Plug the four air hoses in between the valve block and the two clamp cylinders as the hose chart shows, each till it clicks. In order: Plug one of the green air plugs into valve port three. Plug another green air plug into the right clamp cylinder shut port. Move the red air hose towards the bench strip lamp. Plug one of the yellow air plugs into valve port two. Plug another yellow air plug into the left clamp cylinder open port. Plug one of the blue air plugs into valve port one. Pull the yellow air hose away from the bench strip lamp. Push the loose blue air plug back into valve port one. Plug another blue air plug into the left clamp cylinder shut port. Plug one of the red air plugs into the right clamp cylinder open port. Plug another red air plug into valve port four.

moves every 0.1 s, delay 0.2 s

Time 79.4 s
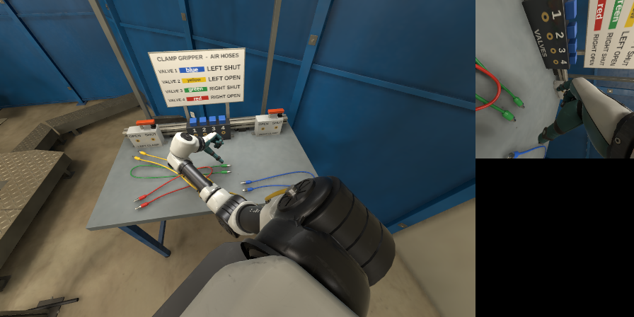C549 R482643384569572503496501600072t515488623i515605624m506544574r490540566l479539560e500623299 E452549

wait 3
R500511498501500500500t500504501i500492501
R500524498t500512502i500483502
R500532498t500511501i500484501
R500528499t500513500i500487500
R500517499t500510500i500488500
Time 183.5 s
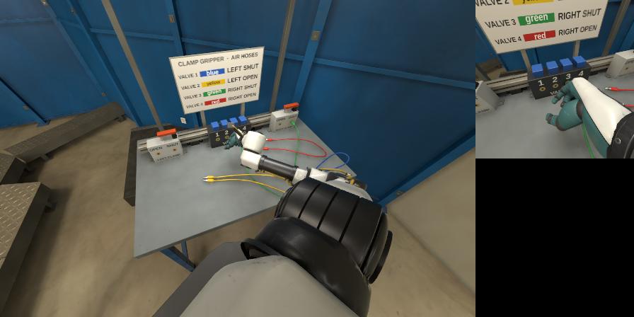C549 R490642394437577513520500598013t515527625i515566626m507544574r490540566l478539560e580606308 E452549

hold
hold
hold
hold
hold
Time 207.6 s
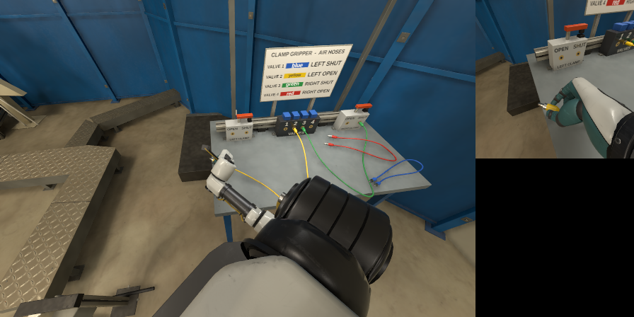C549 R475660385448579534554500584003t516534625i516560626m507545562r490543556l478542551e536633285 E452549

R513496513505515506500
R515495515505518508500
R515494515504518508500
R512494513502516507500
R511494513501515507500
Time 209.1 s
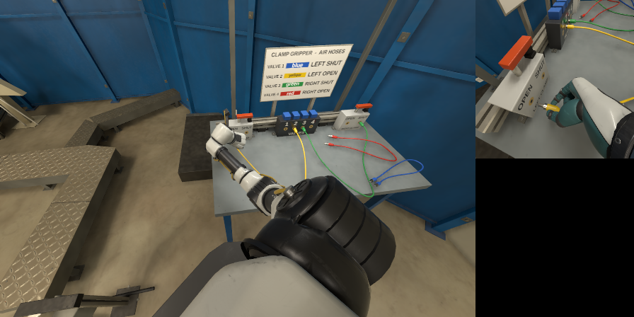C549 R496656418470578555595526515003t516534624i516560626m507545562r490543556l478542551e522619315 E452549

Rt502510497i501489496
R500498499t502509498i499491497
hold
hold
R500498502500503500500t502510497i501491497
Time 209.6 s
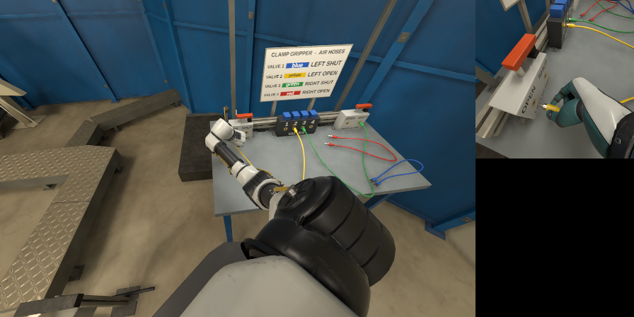C549 R496656419471580552596526513003t516534625i516560625m507545562r490543556l478542551e520617318 E452549

R500497505500505500500
R499496506500505500500
R499497504
R499497503
R500497501
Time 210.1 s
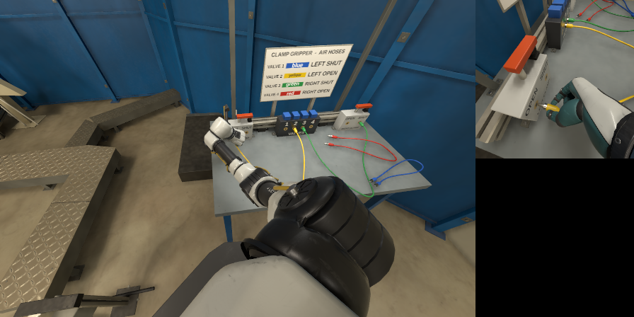C549 R496656421473580553596526509003t516534625i516560626m507545562r490543556l478542551e517615320 E452549

R500496500
hold
hold
hold
hold
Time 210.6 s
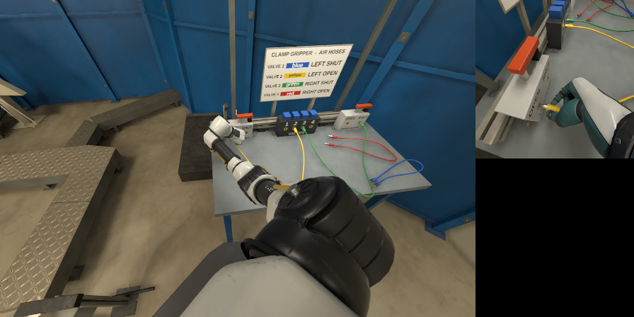C549 R496656422474580554596526508003t516534625i516560625m507545562r490543556l478542551e516614320 E452549

hold
R501497498
hold
R501497498
hold
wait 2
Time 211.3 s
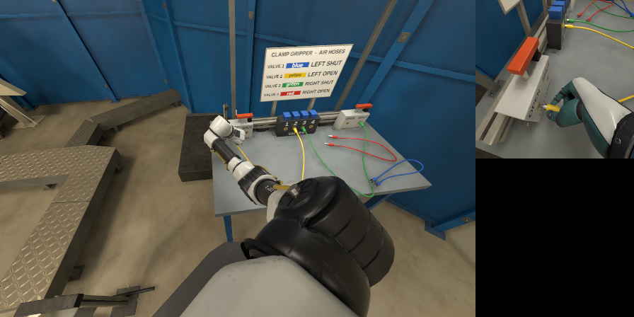C549 R496656422474580554596526508003t516534625i516560625m507545562r490543556l478542551e516615320 E452549

R500498499t503514496i502487496m500500501
R499498501t504517494i503483494
R497497503t504518494
R496497505
R496497506t504519493i503481492
R496497508501500500500t505522491i504477490
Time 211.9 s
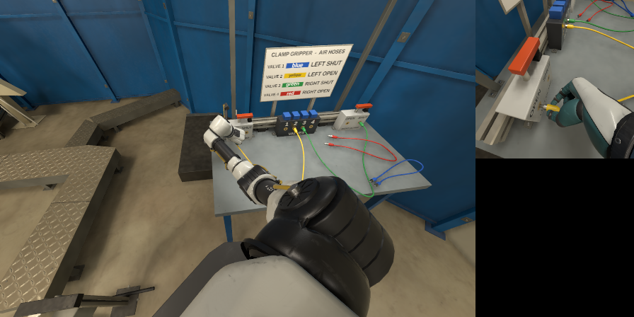C549 R496655423474580554596526508003t516535625i516560626m507545563r490543556l478542551e515614321 E452549

R496497508t505526489i505474488m500500499
R495496508t505528487i505471486
R494495509t506531486i505467483
R494496509t507533483i507464480
Ri508464481
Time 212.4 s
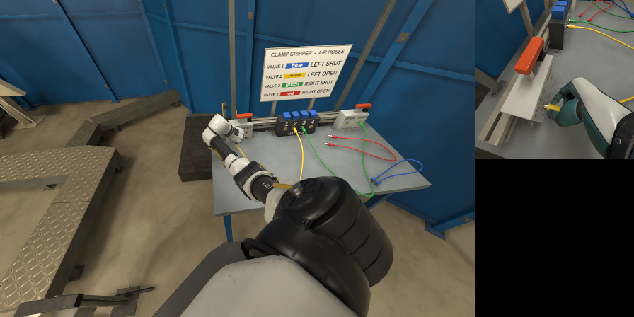C549 R495656426474581553596526507001t515536624i516560626m507545563r490543556l478542551e512611324 E452549

R495497507
Rt508532484i508465481
R498497501
R500498497
R502498495
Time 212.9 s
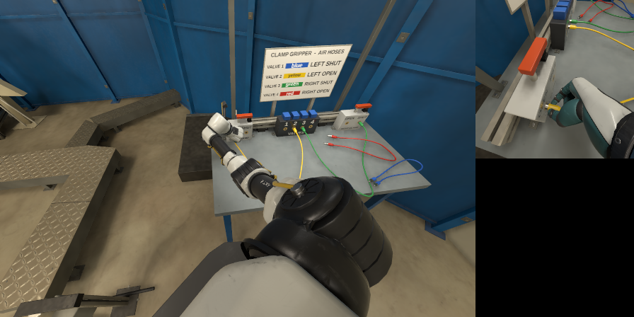C549 R494655427475581553596526507000t515538623i515561626m507545562r490543556l478542551e510610325 E452549

R504498493
hold
hold
R502498495
hold
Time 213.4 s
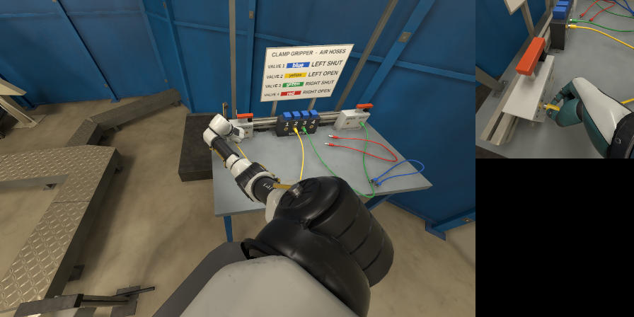C549 R495655425474580554596526508001t518537624i516560625m507545562r490543556l478542551e514613321 E452549

hold
Rt502518494i503481493
R503498495t500501500i500501500
Rt500498500i500502500
Rt500497499i500505500
Rt499492499i500508500m500500502r500499502l500499501
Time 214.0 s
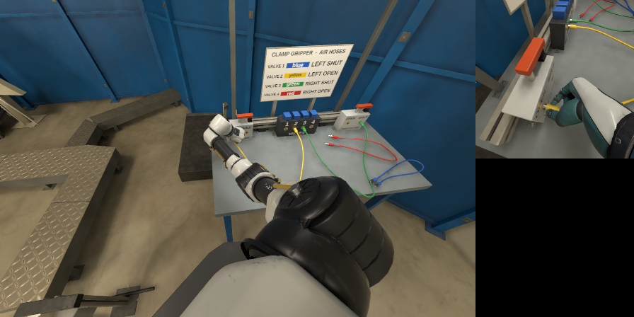C549 R496655425473580554596526509003t518535625i516559625m507545562r490543556l478542551e515613321 E452549

Rt497492499i499506500m500499507r500499504l500500503
Rt497494500i499503500m500499505l500499503
Rt498499500m500499504r500499507l501498506
Ri500499500m500500502r500499505
Rr500499505l500500503
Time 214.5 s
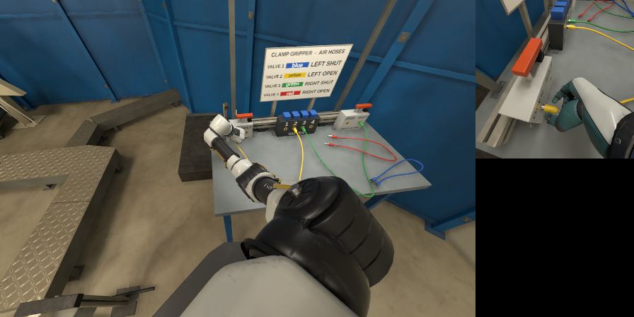C549 R496655425474580554596526508014t516527624i515567626m507544566r490542559l478541553e515613322 E452549

R501494497m500500502l500500502
R503486495m500500502
R504480491
R503480485m499500502
R503482477m499500502
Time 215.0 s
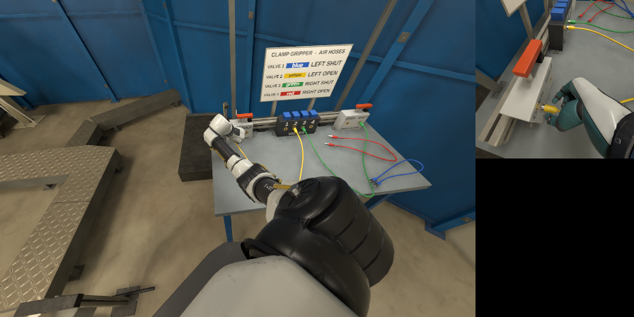C549 R496654424474580554596526508014t515527624i515567626m507544570r490540566l478539559e516613322 E452549

R503481468m500500502
R503482464m500500502
R502484466500499500500m500500502
R501489476
R500494488
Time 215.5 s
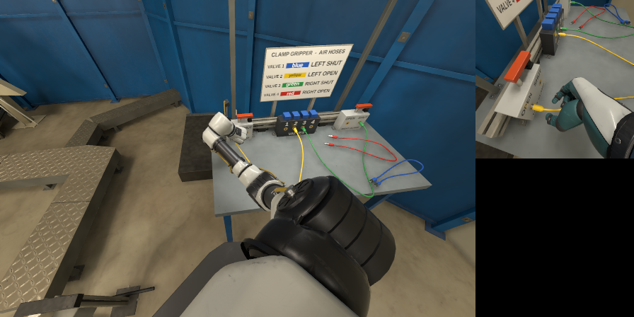C549 R498645413474580554596526508013t515527624i515567626m506543573r490540566l479539559e524619316 E452549

hold
hold
hold
hold
R500498498 B500499499
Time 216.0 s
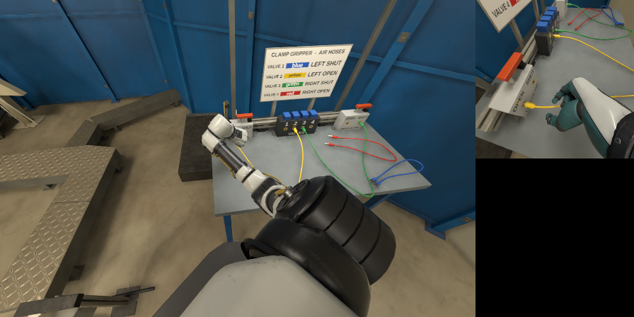C549 R498643407473580554596526509013t515527624i515567626m506543574r490540566l479539559e527621313 E452549

B499496495
B497491489
B495485483
B494480477
B492476472
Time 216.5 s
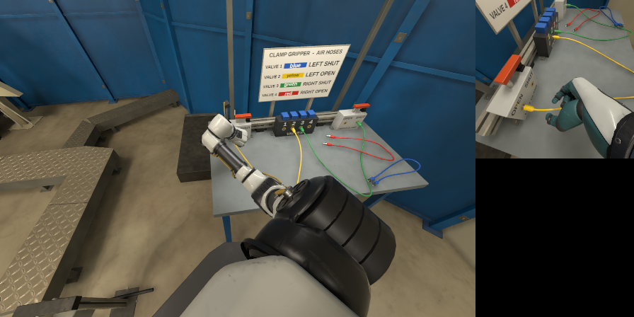C549 R499643407474580554596526509013t515527624i515567626m506543574r490540566l479539559e528621314 E452549

B491472467
B489468463
B488464458
B486461454
B486458450
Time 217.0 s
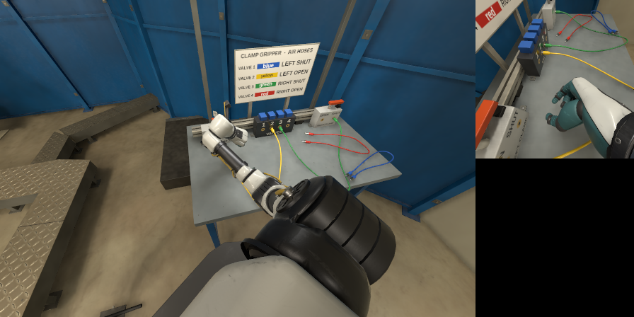C549 R499643407473580554596526509013t515527624i515567626m506543574r490540566l479539559e530621314 E452549

B485456448
B484454446
B484455446
B484454446
B484454446
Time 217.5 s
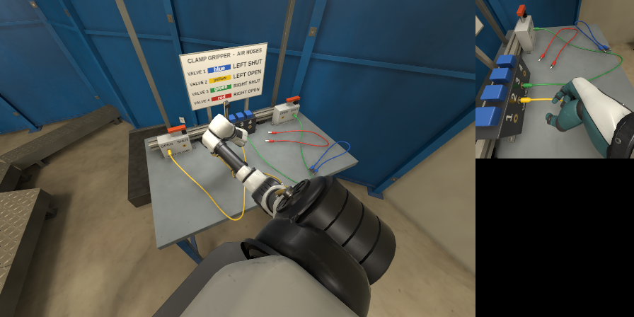C549 R498643407473580554596526509013t515527624i515567626m506543574r490540566l479539559e528621313 E452549

B484455447
B484456447
B485457450
B486460453
B487463457
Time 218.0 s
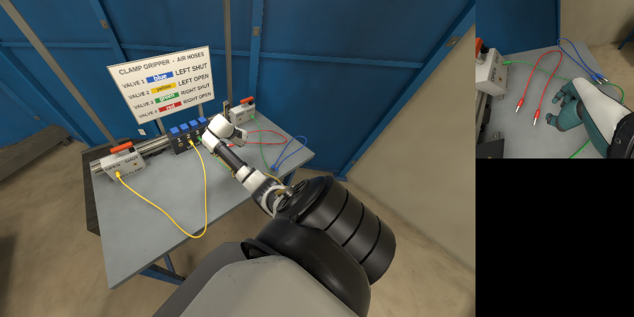C549 R498643407473580554596526509013t515527624i515567626m506543574r490540566l479539559e527621313 E452549

B489467460
B490470465
B492474470
B493479475
B495484480
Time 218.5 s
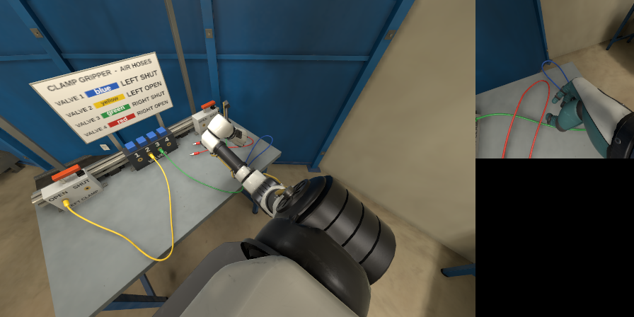C549 R498643406473580554596526509013t515527624i515567626m506543574r490540566l479539559e526621313 E452549

B496489487
B498494493
hold
hold
hold
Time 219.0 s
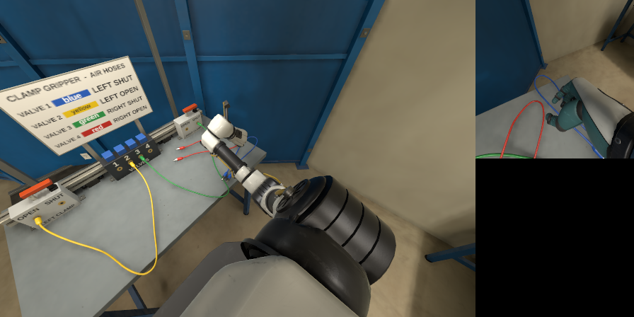C549 R497643406473580554596526509013t515527624i515567626m506543574r490540566l479539559e526621313 E452549

hold
hold
hold
hold
hold
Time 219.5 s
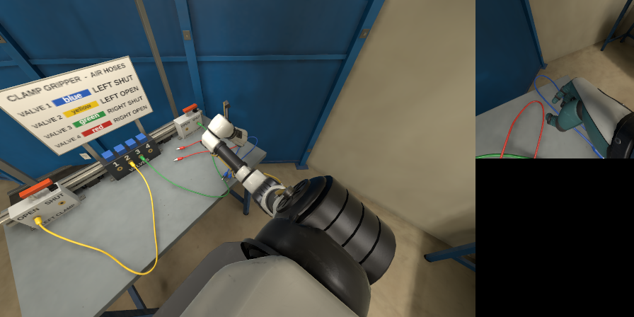C549 R498643407473580554596526509013t515527624i515567626m506543574r490540566l479539559e527621314 E452549

R500498499498493499500
R501498500495485498500
R502498500493478497500
R501498499492476497500
R500498498492474497500
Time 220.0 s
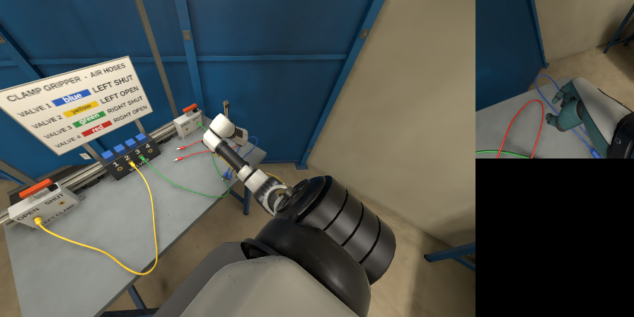C549 R498643407470582549595525517013t515527624i515567626m506543574r490540566l479539559e530621314 E452549

R500498497493474497500
R500499496493474497500
R499500495493474497500
R499500495493474498500
R499500494494473498500
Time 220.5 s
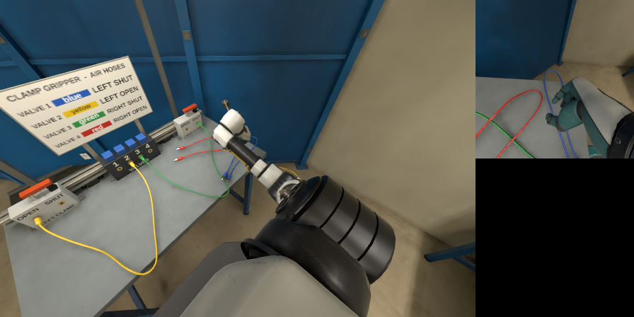C549 R498643405459588523582525552013t515527624i515567626m506543574r490540566l479539559e542617317 E452549

R499500494494474498500
R498500493495475499500
R497500493495477500500
R498500493496478500500
R498502492496476500500
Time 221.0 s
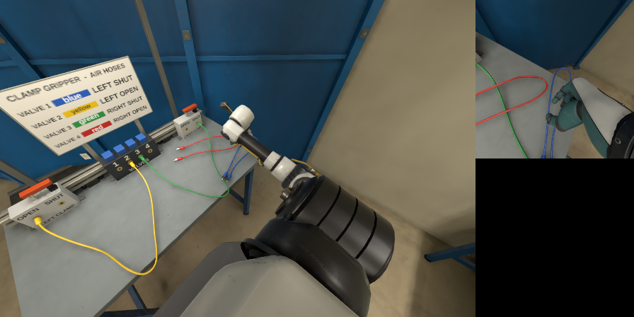C549 R497644402459591495554529579013t515527624i515567626m506543574r490540566l479539559e552611320 E452549

R498502491496473500500
R497503490496470501500
R497503489497469503500
R496504488497469505500
R497503487498469506500
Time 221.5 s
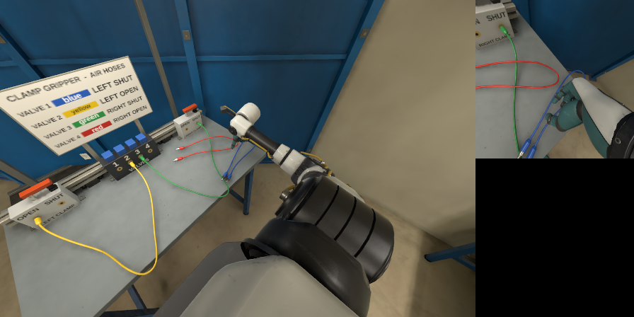C549 R496646397466590472516535592013t515527624i515567626m506543574r490540566l479539559e558605323 E452549

R497503487499471508500
R498503488501473509500
R498503490501478509500
R498503490501481508500
R498503489501481509500
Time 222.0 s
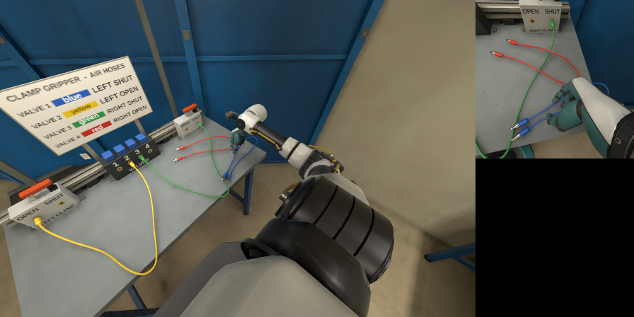C549 R495648391476586454466537587013t515527624i515567626m506543574r490540566l479539559e563600325 E452549

R497504487501478511500
R497506484502475513500
R496508480503474515500
R496509477504475516500
R496510475504477516500
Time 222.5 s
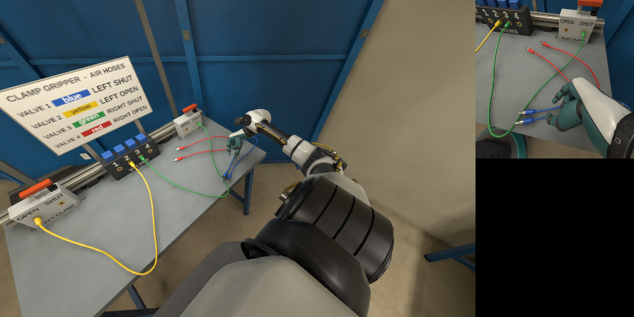C549 R495651386479583448436528571013t515527624i515567626m506543574r490540566l479539559e564598326 E452549

R497509476504481514500
R498508480504486511500
R498504487503492507500
R499501494
R499499498500499501500
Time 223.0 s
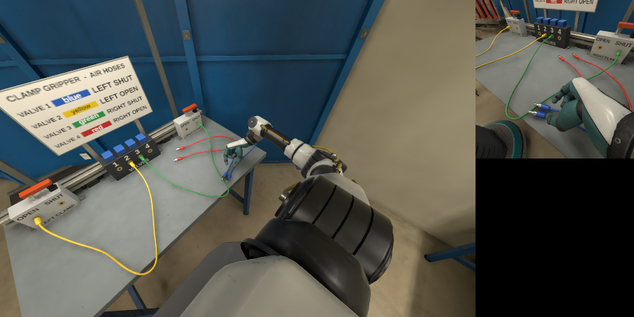C549 R493656375478581446409503541013t515527624i515567626m506543574r490540566l479539559e564600324 E452549

hold
hold
R500498499
R498502502t499504501i500494500
R495509507500501499500
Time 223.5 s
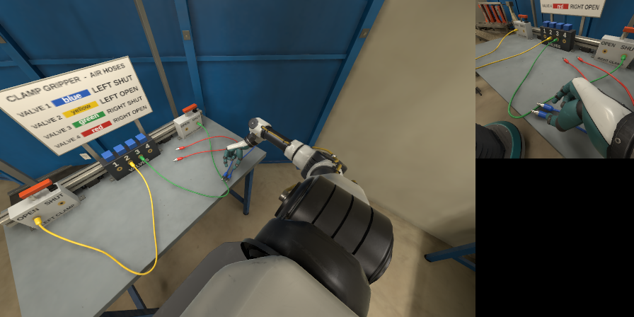C549 R493657374477581446408500538013t515527624i515567626m506543574r490540566l479539559e564600324 E452549

R492515510500502499500t500504500i501494500
R491518511500502499500i500497499
R493517508t501507498i501493498m500500499r500500499
R496514504500501500500t500503500i500499500m500500501r500500501
R499512501t501505499i501495499m500500499r500500499
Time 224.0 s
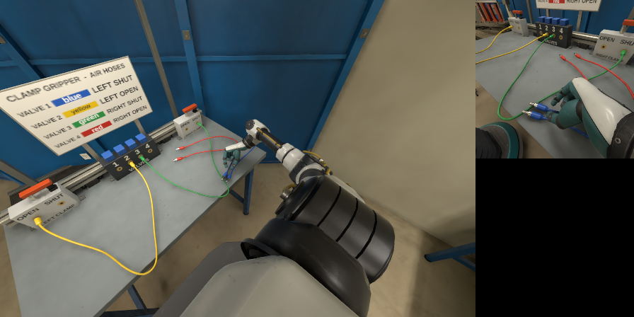C549 R490663378477581446408501540005t515531624i516560625m506543574r490540566l479539559e556605324 E452549

R500511498t501510497i502490497m500500497r500500497l500500498
R500508498t501508497i502491497m500500498r500500498
Rt500499500i500501500l500500499
Rt499492502i498510502m500500502r500500502l501500501
Rt499490502i498513502m500500503l500500502
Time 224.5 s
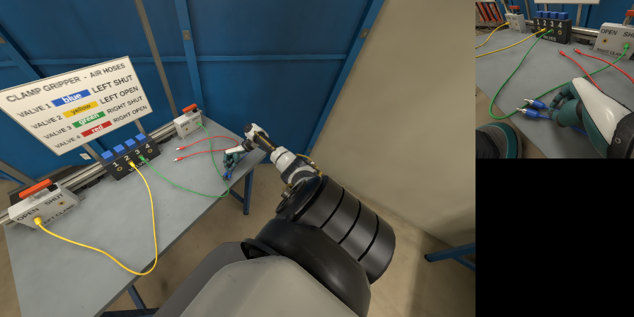C549 R490669378476581446409500541000t516539623i517552623m506543572r490540564l478539558e550608324 E452549

Rt499490502m500500502r500500502
Rt498491501l500500501
Rt498493500i499503500
Rt498494500
R499500496i499502500
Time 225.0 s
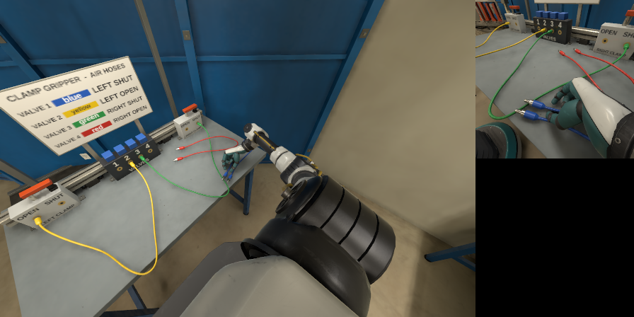C549 R490669379476581446409500541010t516529624i516565625m506543574r490540566l478539559e550608324 E452549

R497500491
R495500487t499503500i500497500
R493500484t500511498i501490498m500500497r500500497l500500498
R493500484t501518495i502484495l501500497
R493499484t501516496m500500497r500500497
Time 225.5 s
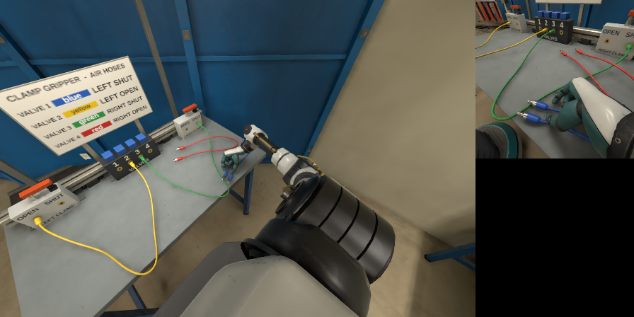C549 R488669376477581446409501541012t515527624i515564625m506543574r490540566l479539560e551608323 E452549

R494498488t499493502i499509502m500500502r500500502l500500502
Rt499490503i498511503r500500502l500500502
Rt499489503i498512503
R500499498t499492502i500504501r500500501l500500501
Rt499506500i500495500
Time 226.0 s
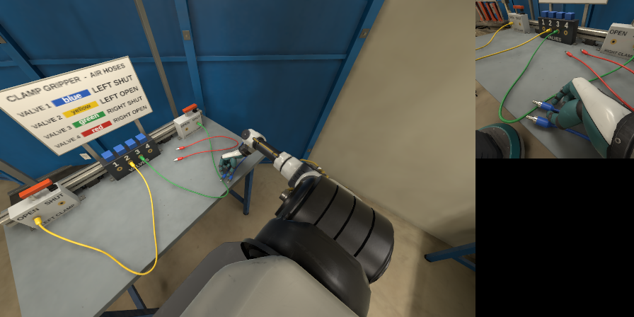C549 R486669371476581446409500541009t516530624i515564625m506543574r490540565l479539559e555609320 E452549

Rt499509499
Rt499510499i500493500
R499500499t499508499i501494500
Rt500504499i501495499
Rt500511496i502489496m500500498r500500498l500500498
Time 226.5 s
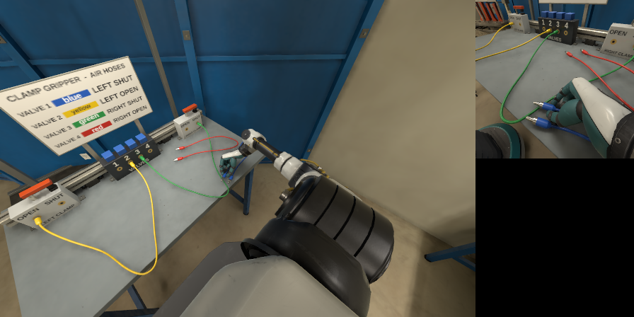C549 R486669371476581446409500541004t516533625i515561626m506543574r490540566l478539560e556609320 E452549

Rt501518493i503483493m500500497r500500497l501500497
Rt501520492i503482492m500500497
R500497499t501520493i503482493m500500497r500500497l501501497
R500492499m500500497r500500497
R499484499t501517494i503484494m500500497l500500498
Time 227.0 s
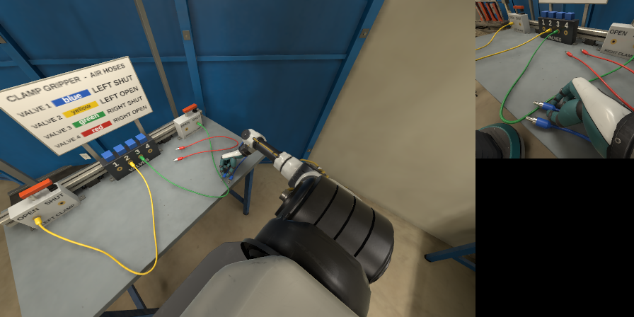C549 R486669371476581446409500541002t516534624i516559625m507544571r490540563l479539557e555609320 E452549

R499476499t500511497i501489497m500500497r500500497l500500498
R499477499t500509497i501491497m500500497l500500498
Rm500500497r500501497l500501498
R499495499m500500497l500501498
Rm500500497
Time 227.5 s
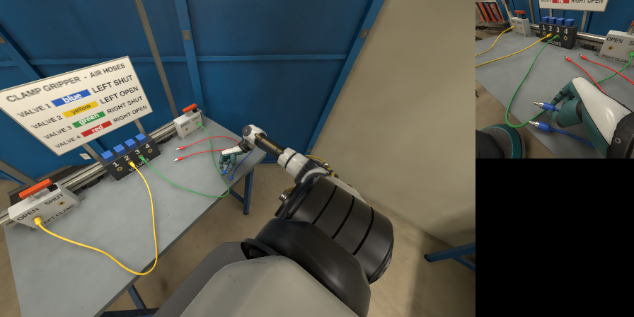C549 R486662371477581446409500541003t516534624i516560626m507544567r491540559l479540554e560606321 E452549

Rm500501498r499501499
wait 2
R495498496500506500500t501510497r500501499l500501499
R490497493500513500500
R487497489500519500500
R486497488500521500500
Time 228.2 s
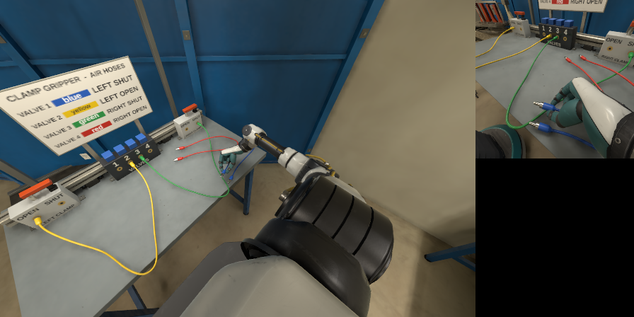C549 R485661370475581447410500543003t516534624i516560625m507545563r490542557l478541552e561606320 E452549

R485497487500521500500t501511497i501490497r500501500
R483497487500521500500t501510497i501491497
R482496487500522500500t501511497i501490497
R483496488500522501500
R483493488500522501500t502513496i502488496
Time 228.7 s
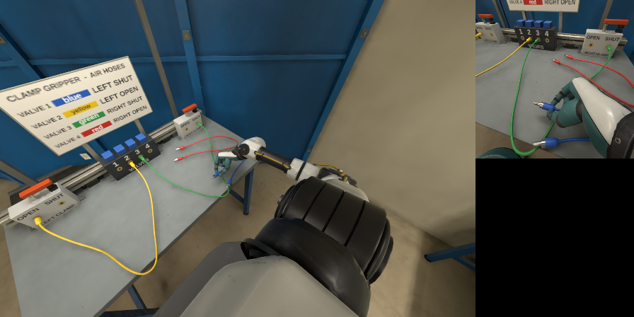C549 R478660366459581458429501570003t516534624i516560625m507545563r490543556l478542551e570607312 E452549

R483491488500521500500t502514496i502486496
R484483489501519500500t503516495i503484494
R488480491501515500500t503517494i503482493
R493484495500509500500t503519493i504480492
Rt502517494i503483494m500500499
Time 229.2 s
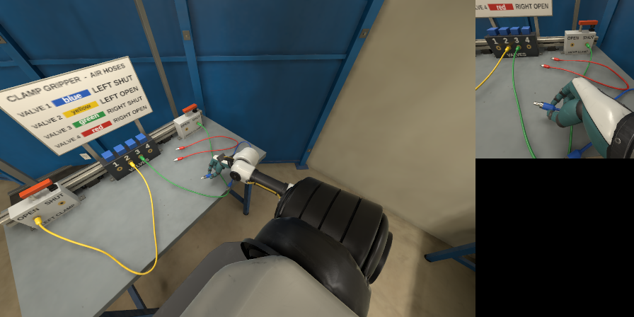C549 R470657361447581475457500590003t516535624i516560626m507545563r490543556l478542551e567619297 E452549

Rt501512496i501488496r500500499
R499499500t501509498i499491497
hold
hold
Rt502510497 B501502504
